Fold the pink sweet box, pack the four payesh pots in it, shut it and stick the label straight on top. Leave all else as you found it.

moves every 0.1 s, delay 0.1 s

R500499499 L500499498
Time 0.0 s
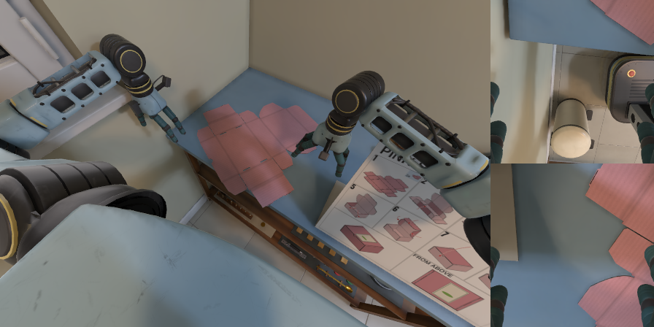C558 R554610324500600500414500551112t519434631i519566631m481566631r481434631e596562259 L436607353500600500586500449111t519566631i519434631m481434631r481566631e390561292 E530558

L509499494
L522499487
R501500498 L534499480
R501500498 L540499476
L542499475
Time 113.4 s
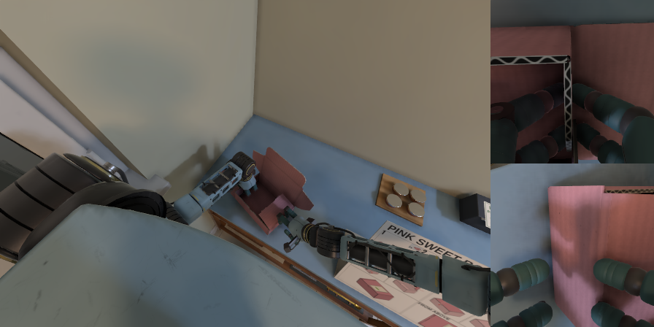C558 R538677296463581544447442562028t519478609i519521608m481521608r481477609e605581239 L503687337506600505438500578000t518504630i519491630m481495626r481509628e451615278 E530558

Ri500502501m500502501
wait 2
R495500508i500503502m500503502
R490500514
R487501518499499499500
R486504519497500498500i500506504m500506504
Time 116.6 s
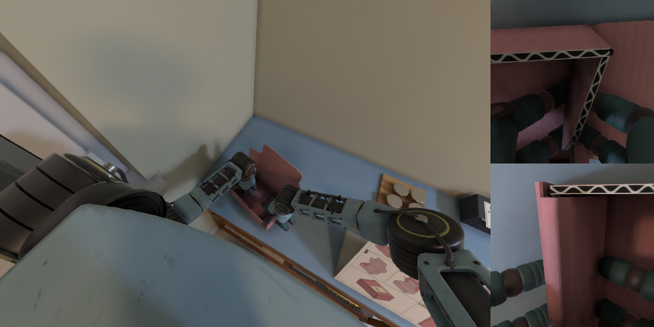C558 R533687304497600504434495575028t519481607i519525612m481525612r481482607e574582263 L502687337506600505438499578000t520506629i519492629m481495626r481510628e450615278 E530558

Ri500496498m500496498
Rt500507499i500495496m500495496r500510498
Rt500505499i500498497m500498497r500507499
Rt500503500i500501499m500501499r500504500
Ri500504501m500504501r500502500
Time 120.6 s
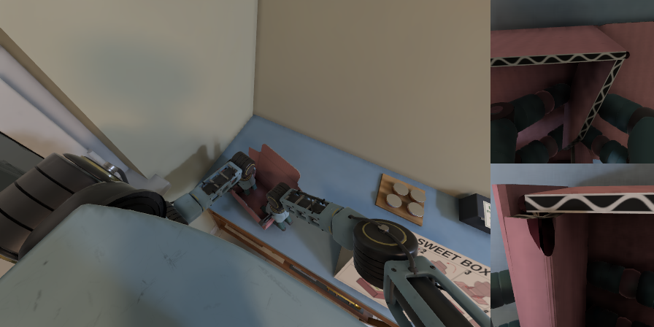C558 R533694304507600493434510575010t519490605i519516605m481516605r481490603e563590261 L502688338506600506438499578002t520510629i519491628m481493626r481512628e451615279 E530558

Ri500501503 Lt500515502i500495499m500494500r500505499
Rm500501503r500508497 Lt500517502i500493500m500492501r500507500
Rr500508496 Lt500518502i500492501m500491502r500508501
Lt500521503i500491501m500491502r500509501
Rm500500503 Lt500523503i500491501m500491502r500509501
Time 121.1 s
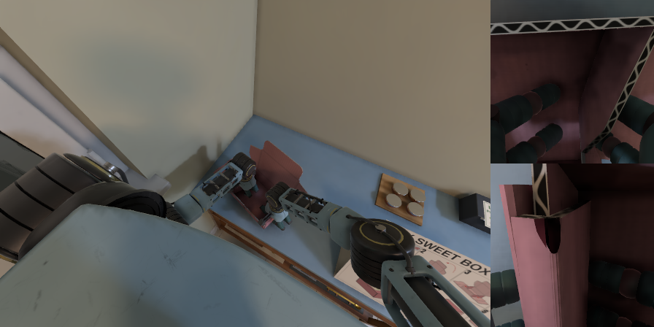C558 R533694304507599492434511574009t519492605i519517605m481517605r481492603e562590262 L503688337506600505438500578022t520520630i519482628m481483627r481521628e450615279 E530558

Lt500523502i500491501m500491501r500506500
Rt500506495r500508495 Lt500523501i500494500m500493500
Ri500500504 Lt500523501
Lt500523501
Rt500505495r500508495 Lt500523500
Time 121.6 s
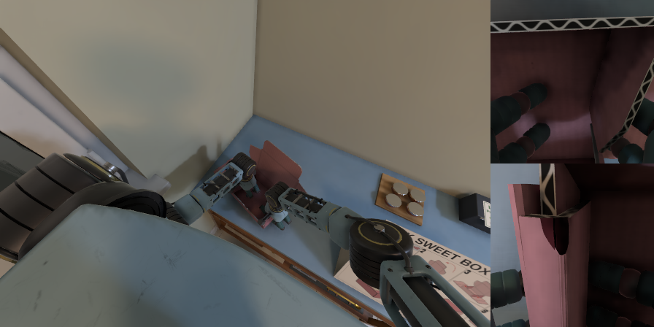C558 R532694305507599492434511574007t519492604i519516605m481516605r481492602e561590262 L503687337506600505437500578039t520528631i519473629m481473628r481528628e451615279 E530558

hold
Rt500504495i500502504
Lt501522499
R503511498t500500501m500502504r500501503 L496503506500500501500t499514499i500492494m500492494r500507494
R503507498t500502501i500495500m500495500r500503502 L493500512497498503500i500500484m500500484r500499484
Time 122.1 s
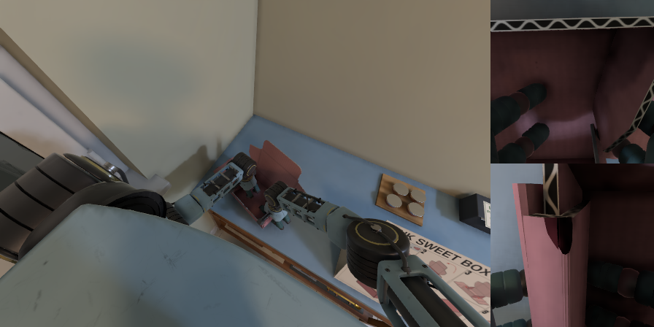C558 R532694304508599491434512574007t519493604i519516605m481516605r481493602e560590261 L503687336506600505437500578042t520530631i519472629m481473628r481529628e451615279 E530558

R503502498t500505498i500489495m500489495r500507497 L489494517495495505500t499514500i500501484
R503498498t500506496i500488493m500488493r500510494 L492483514495496504500i500504487m500504487r500495487
R503495498 L497471508497497503500i500505491m500506492r500494492
Rm500491494 L499461501t500495499i500501500m500501500r500499500
L500457498t500484494i500510496m500510496r500490496
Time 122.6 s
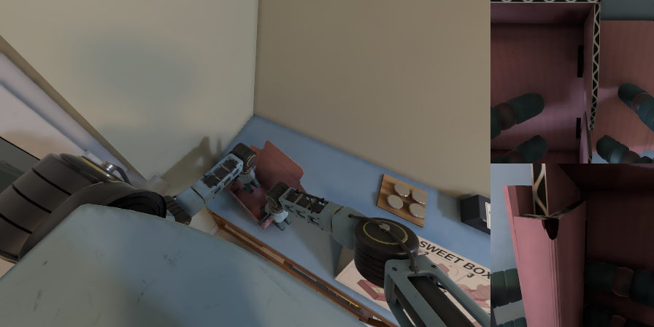C558 R533693302508599491434512574004t519493606i519513605m481513606r481493605e563589259 L500681339501600500433500575053t519544631i519474611m481475611r481525611e452614280 E530558

R501500498 L499458498t500492488i500502498m500502498r500498498
R500504499m500490493 L499462499t500490483i500500498m500500498r500500498
R500507500 L498474498498496498500t500495486i500499499m500498500r500502499
R500508500 L496485497497493497500t500493490m500499500e502501495
R500508499 L494494495497490496500t500498498i500503499m500502499r500497499
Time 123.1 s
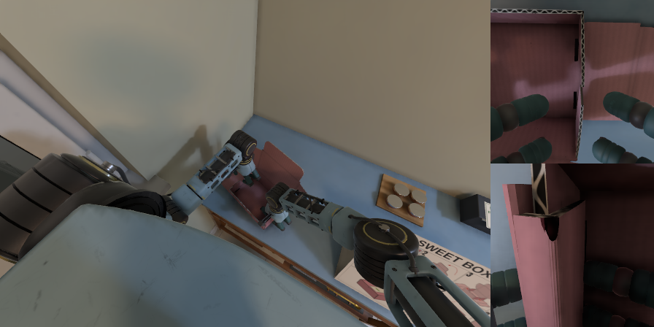C558 R533694303508599492434511574004t519493606i519512605m481512606r481493605e564590260 L500667340501600499432501573035t519528613i519477609m481477609r481523609e450614281 E530558

R500510498 L494497495497489496500t500495498i500510495m500509495r500490495
L493499496497488496500t500498498i500499500m500500501r500499500
L493500496496488496500i500498501m500498501r500502501
R501506498 L493501496496488495500t500499498
R502503498500499500500 L492501497496488495500t500499500
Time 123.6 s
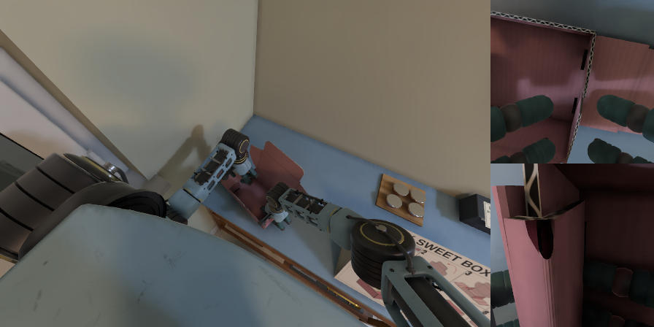C558 R533694304507599492434511574003t519492605i519512605m481512605r481493604e563590260 L497666338508600495421509561028t519524609i519479608m481479609r481520608e450615278 E530558

R510503498500497500500 L492502496497488495500t500499500
R519503498500494500500 L492502495497488496500
R531503498500490500500 L492504494497488496500
R538503497500488500500 L493506494497488496500
R543503497500486500500 L494509495497490496500
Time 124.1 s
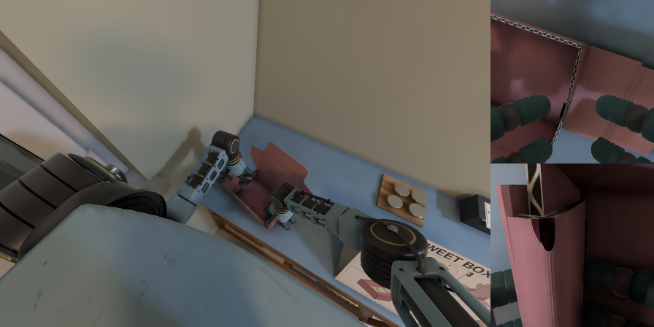C558 R539694303508599493429511569004t519493606i519512605m481512605r481492605e567590259 L495667336516598493413517546028t519523609i519478609m481478609r481522609e450615273 E530558

R545503498500485500500 L495511496498492497500
R545503498500485500500 L497512497
R545503499500485500500e522494495 L499513498
R544503499500485500500e520494495 L500513498
R541503499500486500500e517495495 L501514499
